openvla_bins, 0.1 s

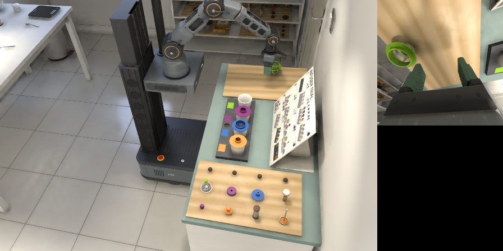R 434 -315 1808, 7 68 73, -35 70 -62, 71. Base. Camera 1268, -8 -68 -73

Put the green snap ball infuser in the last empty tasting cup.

138 117 140 128 126 125 193 128 128 128
